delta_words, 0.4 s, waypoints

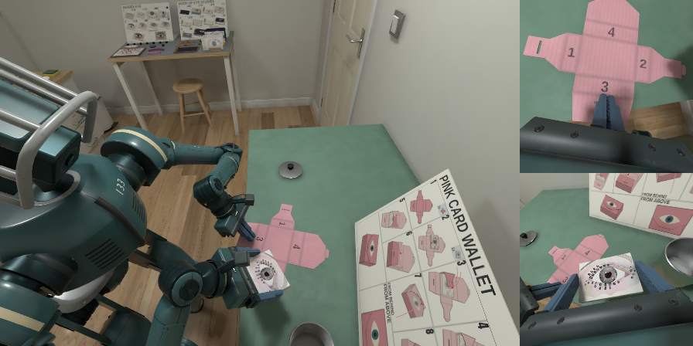R -21 566 248, 68 65 34, 45 0 -89, 99. L -67 664 405, 47 87 -16, -34 1 -94, 3. Base. Camera 680, -4 70 71, 100 6 0

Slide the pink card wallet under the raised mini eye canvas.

R right 0 tipaway 0 close 5 L left 10 down 7 near 13 tipleft 1 open 4 B500500500
